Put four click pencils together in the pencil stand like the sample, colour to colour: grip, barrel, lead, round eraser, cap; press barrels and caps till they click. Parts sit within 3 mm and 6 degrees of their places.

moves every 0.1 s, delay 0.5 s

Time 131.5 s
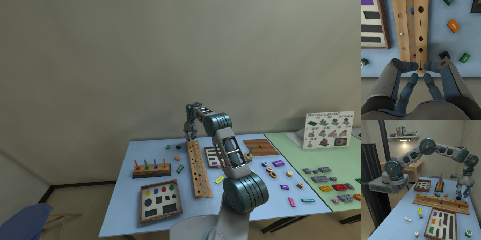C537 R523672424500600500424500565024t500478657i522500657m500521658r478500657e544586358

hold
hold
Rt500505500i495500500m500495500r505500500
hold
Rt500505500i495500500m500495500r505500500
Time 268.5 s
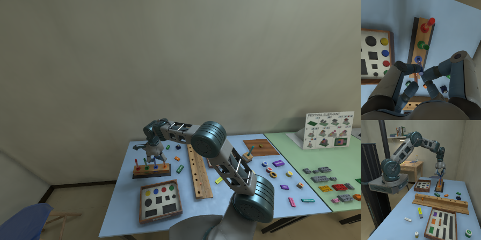C537 R462663369493600505547499588009t500486657i521500624m500514658r479500625e523576329

hold
hold
hold
R500502500
R501504500
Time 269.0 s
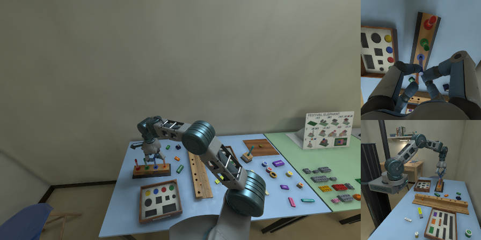C537 R461663370500600500547500588009t500486657i521500624m500514658r479500625e519578331

hold
hold
R500500500
hold
Rt500491500m500506500
Rt500487499m500508500
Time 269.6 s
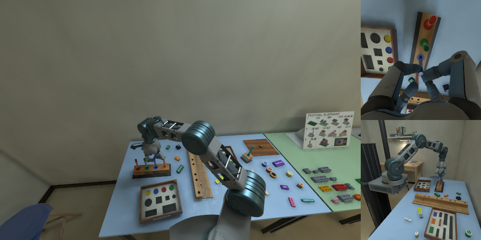C537 R462664370500600500547500588009t500486657i521500624m500514658r479500625e519578331

Rt500489497
Rt500495500m500505500
Rt500503501m500501500
Rt500505502m500499499
hold
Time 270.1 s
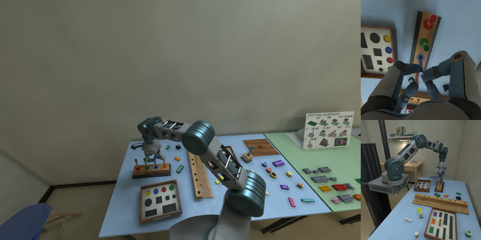C537 R462664370500600500547500588014t500482657i521500624m500515658r479500625e519578331

hold
Rt500501500
hold
hold
R500487500
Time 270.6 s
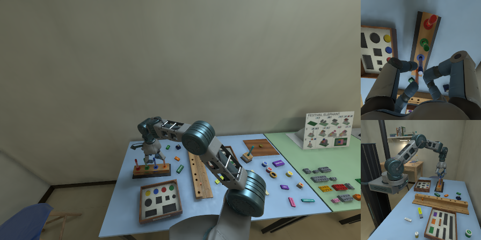C537 R462664370500600500547500588024t500478657i521500624m500521658r479500625e519578331

R503476499500499500500
R519479493500495500500
R538491487500492500500
R549504484500490500500e537488480
R551514483500489500500
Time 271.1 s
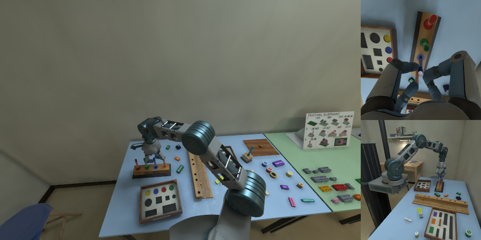C537 R462662370500600500547500588021t500480657i521500624m500520657r479500625e520577331

R551520483499488500500
R551521483499489500500
R551521483500489500500
R551520483500489500500
R551520483500489499500
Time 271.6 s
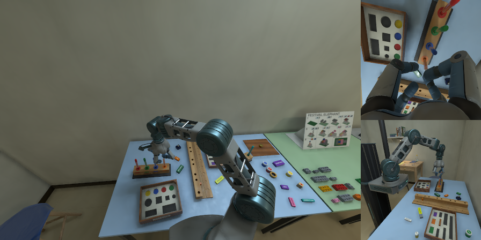C537 R480659363500600501534500594021t500480657i521500624m500520657r479500625e535570323

R551521483499489499500
R550521483499489500500
R549521483500489500500
R546522484500490499500e516501488
R538523487500492499500
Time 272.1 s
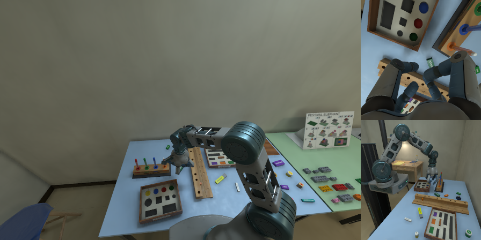C537 R507670354499600501514500599021t500480657i521500624m500520657r479500625e550564313

R526521491500495500500
R514517496500497500500
R505510499
hold
hold
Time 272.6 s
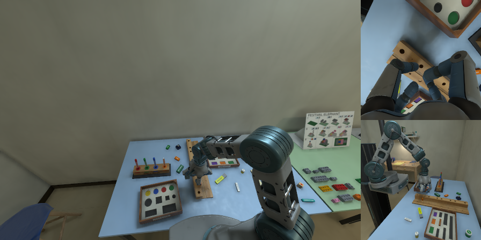C537 R532682346500600500495500600021t500480657i521500624m500520657r479500625e560563307

hold
hold
hold
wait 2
R502509501
R504517501
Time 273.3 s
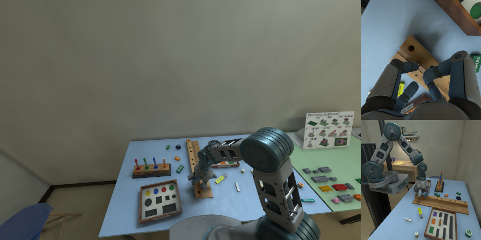C537 R535687345500600500492500600021t500480657i521500624m500520657r479500625e560565308

R503519501
R501515500
R500509500
R500503500
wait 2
Rt500507500m500494500
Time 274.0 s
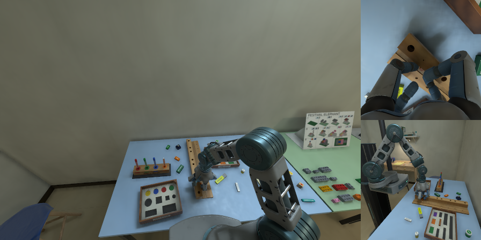C537 R536693345500600500492500600021t500480657i521500624m500520657r479500625e558568312

hold
hold
Rt500502500
hold
Rm500497500
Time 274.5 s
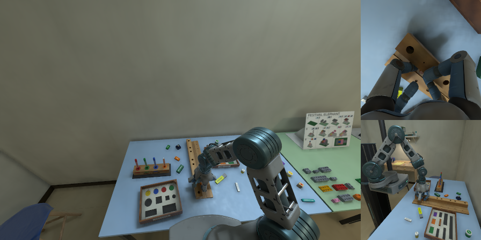C537 R536695345500600500492500600019t500481657i521500624m500519657r479500625e558569312

Rt500501500
Rm500496499
Rt500502500m500496499
Rm500496498
Rt500503499m500496497
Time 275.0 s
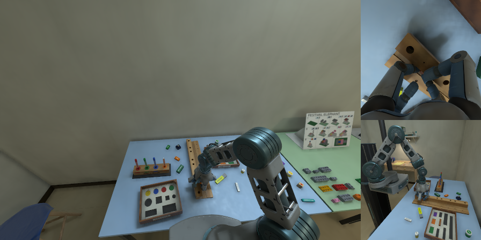C537 R536695345500600500492500600009t500486658i521500624m500514658r479500625e558568312

Rm500497497
Rt500503498m500498497
hold
R501500500
R503500500
R504500500
